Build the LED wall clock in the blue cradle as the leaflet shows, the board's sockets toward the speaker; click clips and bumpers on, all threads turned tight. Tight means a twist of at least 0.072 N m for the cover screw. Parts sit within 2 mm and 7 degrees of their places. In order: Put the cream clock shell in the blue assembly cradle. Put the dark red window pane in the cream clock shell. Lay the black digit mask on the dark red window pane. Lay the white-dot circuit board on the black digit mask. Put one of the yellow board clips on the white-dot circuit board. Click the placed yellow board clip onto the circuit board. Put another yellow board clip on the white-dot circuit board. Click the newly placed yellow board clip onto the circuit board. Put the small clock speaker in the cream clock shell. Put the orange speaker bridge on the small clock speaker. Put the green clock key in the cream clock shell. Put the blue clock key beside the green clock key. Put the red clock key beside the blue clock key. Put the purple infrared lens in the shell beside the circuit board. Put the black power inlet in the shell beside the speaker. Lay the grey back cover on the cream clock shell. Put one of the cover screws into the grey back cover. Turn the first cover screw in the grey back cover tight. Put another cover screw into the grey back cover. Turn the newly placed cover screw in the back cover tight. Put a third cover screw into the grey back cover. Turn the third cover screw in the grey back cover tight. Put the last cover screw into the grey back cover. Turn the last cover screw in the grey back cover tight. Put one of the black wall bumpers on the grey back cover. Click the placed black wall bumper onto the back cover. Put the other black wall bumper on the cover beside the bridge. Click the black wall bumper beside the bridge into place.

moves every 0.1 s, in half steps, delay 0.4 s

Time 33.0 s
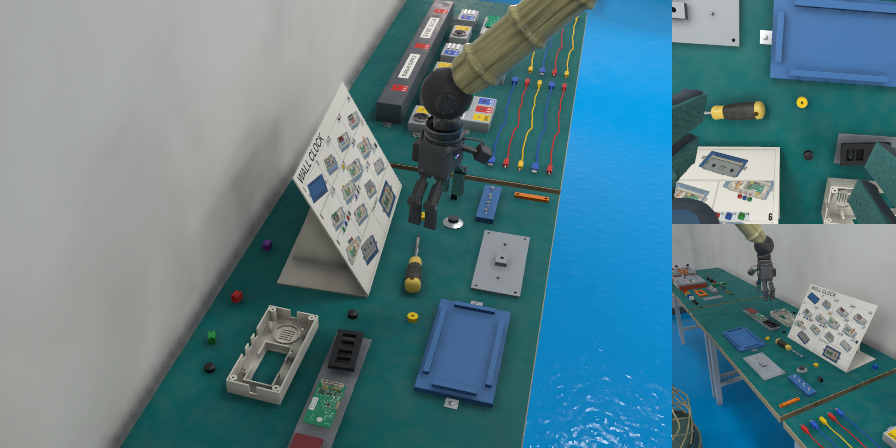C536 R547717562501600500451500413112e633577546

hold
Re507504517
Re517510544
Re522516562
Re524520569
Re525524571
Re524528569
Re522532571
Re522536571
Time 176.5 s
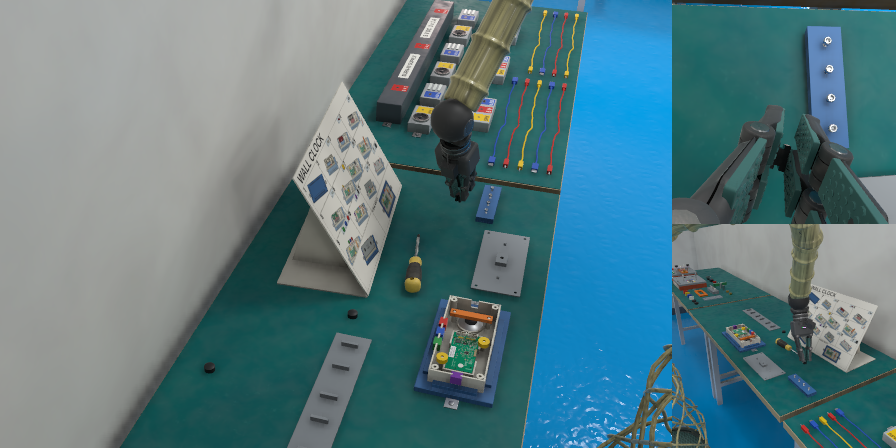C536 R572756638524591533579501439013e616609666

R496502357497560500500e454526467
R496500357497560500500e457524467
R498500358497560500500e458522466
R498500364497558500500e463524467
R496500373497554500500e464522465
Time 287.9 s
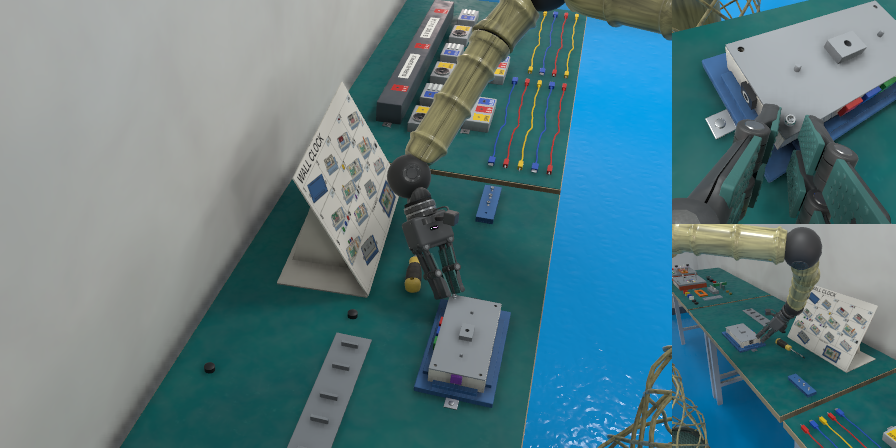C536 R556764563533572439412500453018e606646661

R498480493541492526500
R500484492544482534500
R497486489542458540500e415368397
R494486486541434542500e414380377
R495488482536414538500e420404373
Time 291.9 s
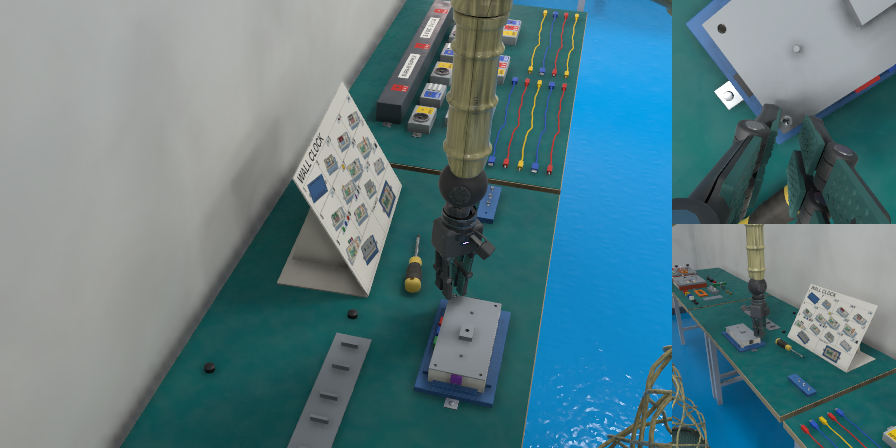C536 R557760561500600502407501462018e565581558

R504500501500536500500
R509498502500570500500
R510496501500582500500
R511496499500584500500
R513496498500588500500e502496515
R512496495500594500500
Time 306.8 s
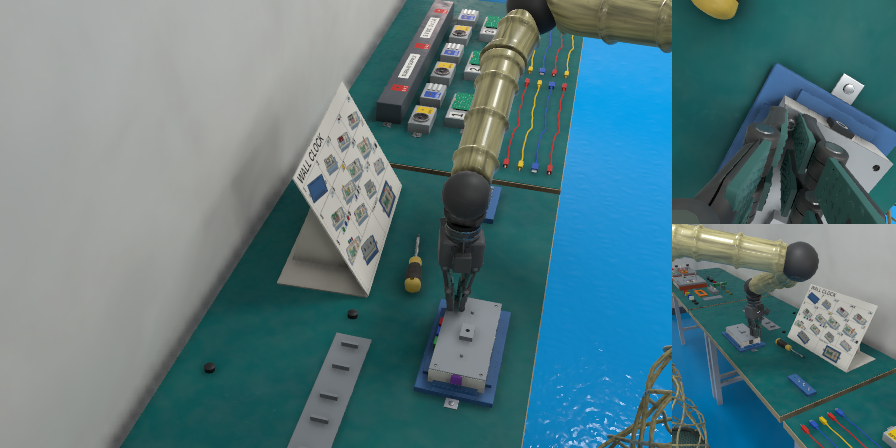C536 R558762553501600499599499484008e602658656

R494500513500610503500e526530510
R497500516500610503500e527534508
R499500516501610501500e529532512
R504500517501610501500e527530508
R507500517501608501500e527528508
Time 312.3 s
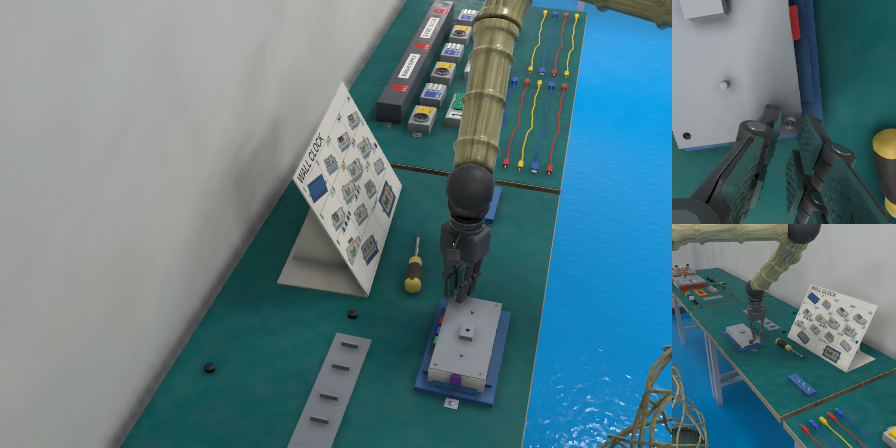C536 R561762560502600502420500560016e592630649

R510502495500556500500e511520512
R512502492501586499500
R511502488501600499500
R509502487500604500500
R507502483499606499500e522554520
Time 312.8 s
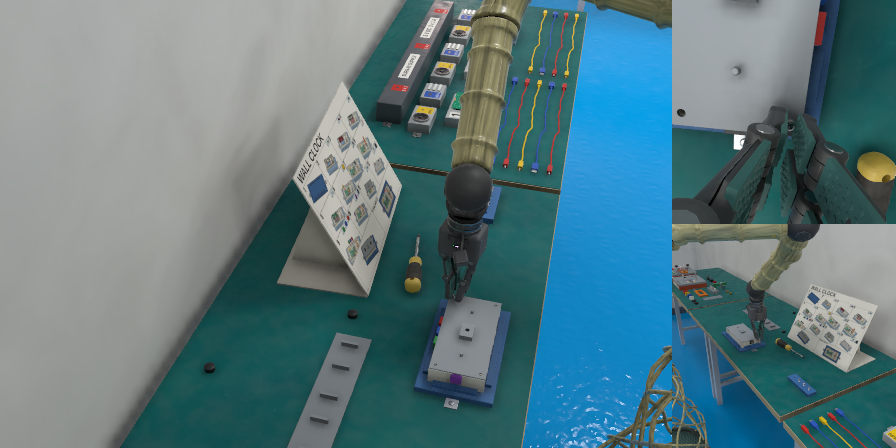C536 R561762560501600501413501549008e591629649

R505502483499606499500e527562524
R503502484499606499500e519550514
R500502482499606499500e516544512
R498502482499606499500e513544506
R493502483499606499500e513542506
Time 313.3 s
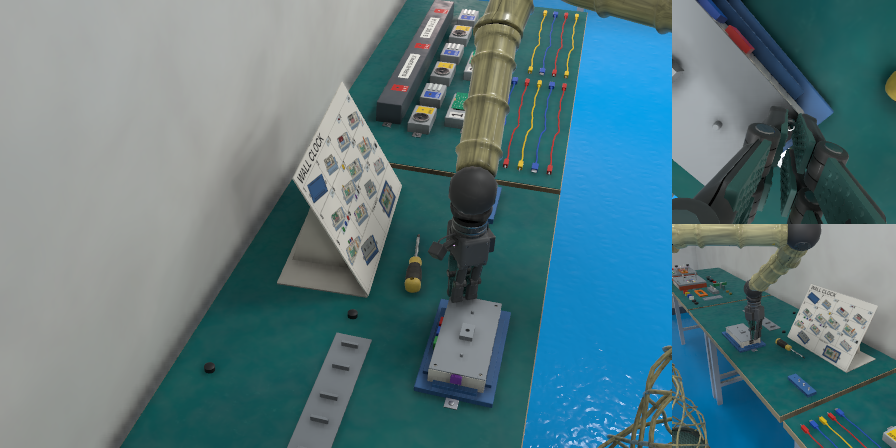C536 R562762557502600501484499599008e594638652

R492502485497606500500e516540509
R489502488497606500500e516540506
R488502489497606500500e516538506
R485502492499606501500e516538506
R486502495499608501500e519538509
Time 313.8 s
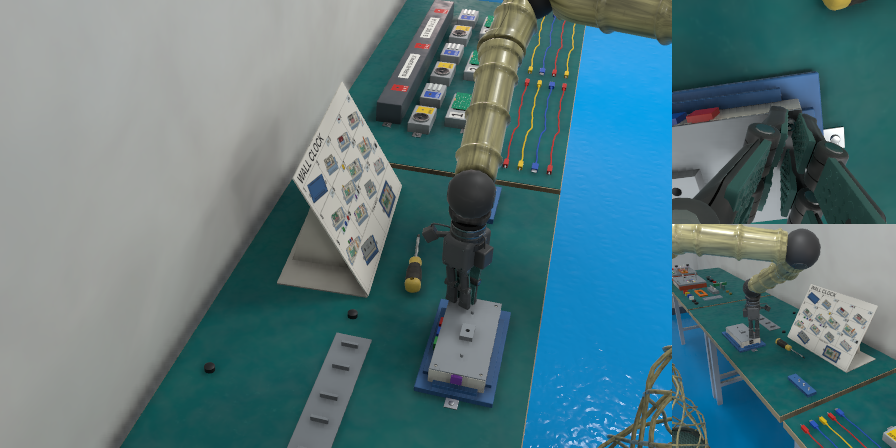C536 R562762554502600500566499575008e598649655

R483502498499610501500e519540506
R485502502499612501500e522538509
R485502505497612503500e525538509
R488502508497612503500e525534509
R491502510500612503500e525534509
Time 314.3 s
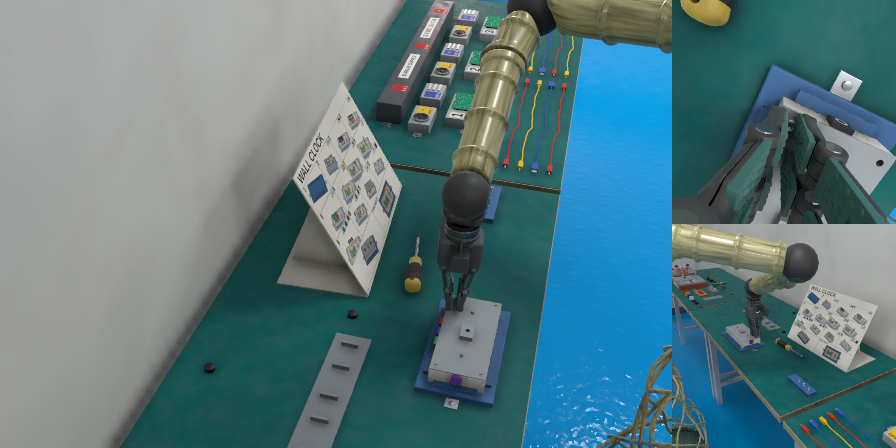C536 R558762553501600499597499476008e602658656

R494502513500612503500e527536508
R495502514500612503500e529534510
R499502516500612503500e529536507
R504502517501614501500e530534508
R507502517501612501500e529532507
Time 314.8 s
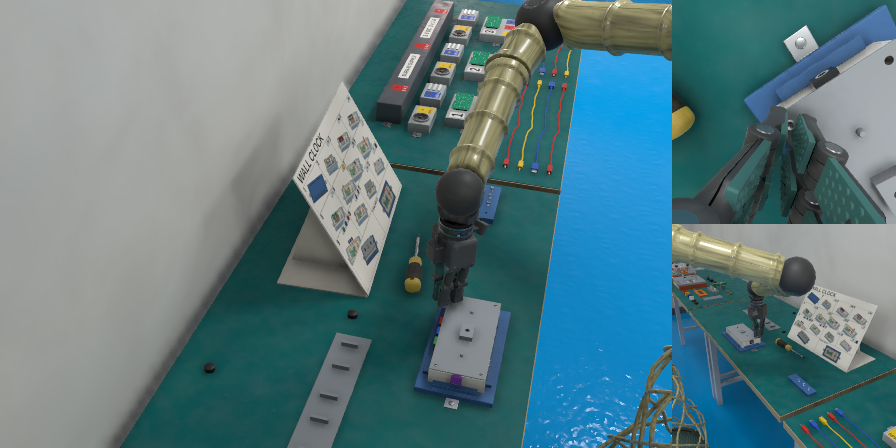C536 R555762556500600500529500404008e608667658

R509502514501608501500e529532507
R512502511501606501500e526530504
R513502509503606500500e526532501
R515502508503604500500e524532500
R516502503503600500500e523534499
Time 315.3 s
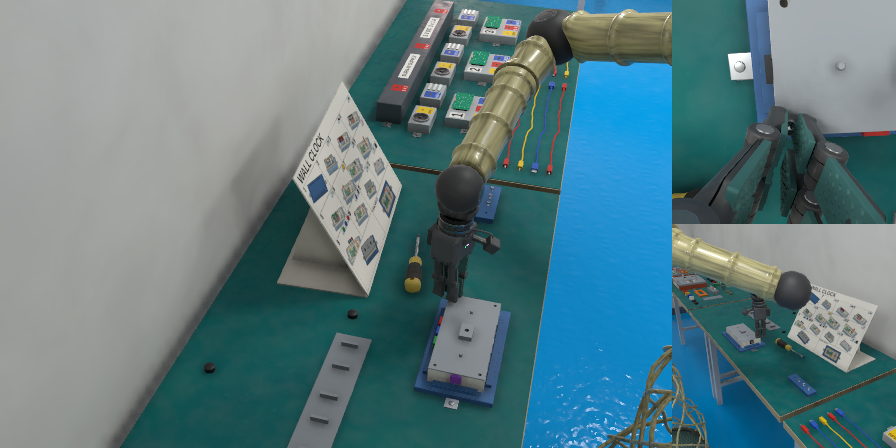C536 R556762559500600500433500426008e615676660

R513502504503572500500e517526499
R507502504501534499500
hold
hold
R503502505503500500510
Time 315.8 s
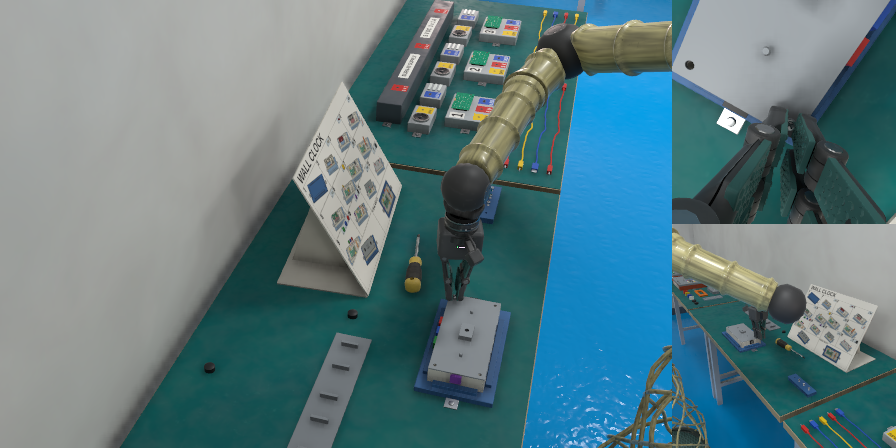C536 R559762561500600501400500504008e622685661

R503502505503500500508
hold
R500504500
R499502499501492499500
R494500500501458499500
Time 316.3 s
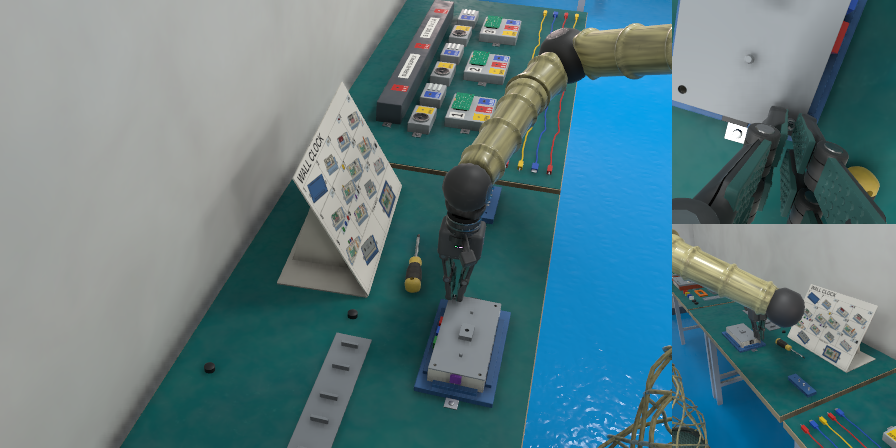C536 R560762561501600501404500526009e623686661

R489500501501424499500e482476500
R486500498500404500500e480474498
R486500495500398500500e477472498
R485500492500396500500e473470497
R488500489500396500500e473470494
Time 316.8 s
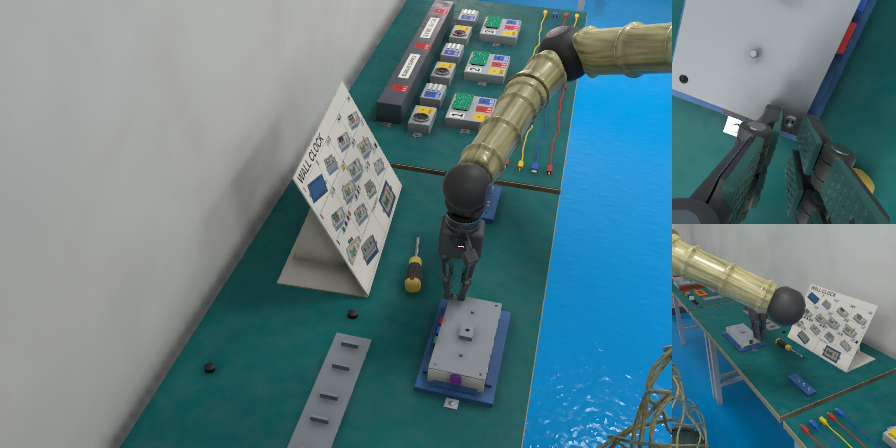C536 R559762561501600502401501513016e622684661

R491500486500394500500e473468494
R492500485500392500500e471466493
R495500485500390500500e473470492
R499500483500390500500e474468493
R502500483500390500500e475470491
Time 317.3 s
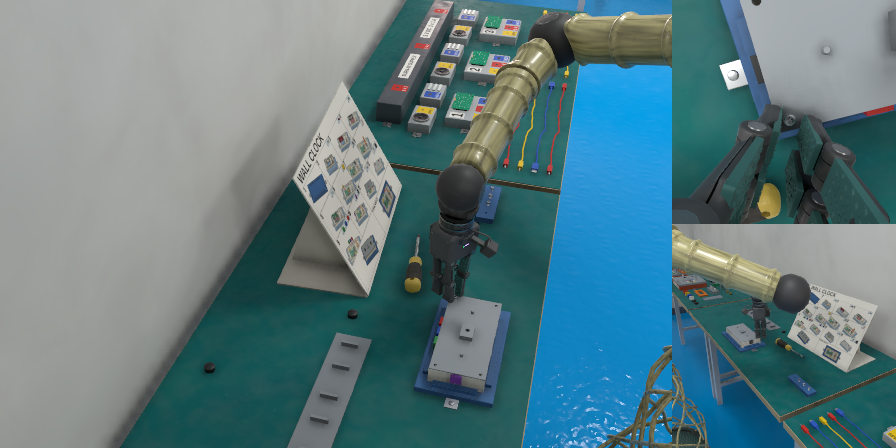C536 R555762560499600501431500427016e615676660

R505498483500390500500e477470493
R508498485500390500500e478472491
R509500487500392500500e481468497
R512500489500392500500e481468494
R515498492500390500500e483466495
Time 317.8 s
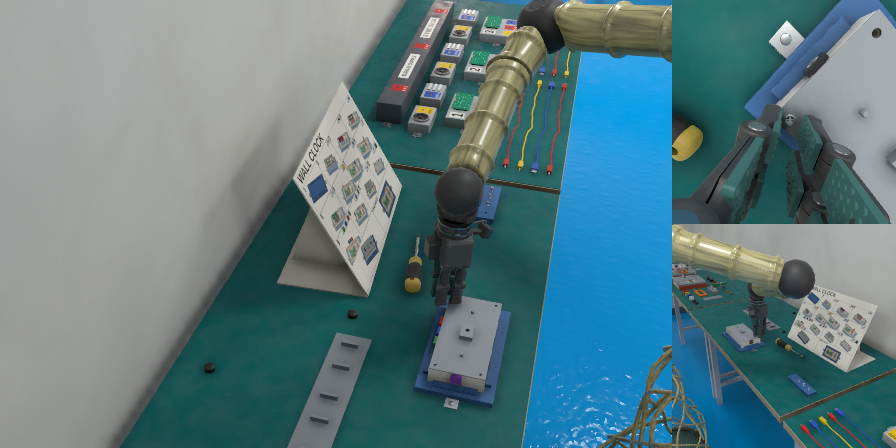C536 R554762556499600500517500401016e608668658

R515498495500392500500e484464497
R515498498500394500500e486466495
R514500502500396500500e487464496
R514500505499396499500e489462498
R515500508501396499500e488468495
